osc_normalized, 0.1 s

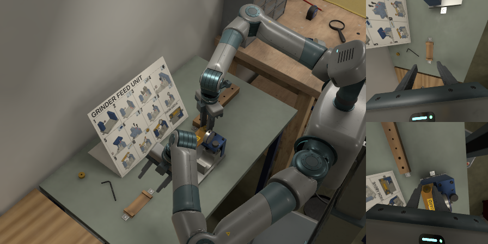R 493 48 122, 0 0 -100, -85 53 0, 34. L 528 410 188, 37 13 -92, -93 1 -37, 66. Camera 72 1131 1487, 28 -59 -76, -88 -48 4

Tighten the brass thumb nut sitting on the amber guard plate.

[0.003, -0.001, 0.002, -0.001, 0.001, -0.297, 0.99, 0.000, 0.000, 0.000, 0.000, 0.000, 0.000, -0.03]
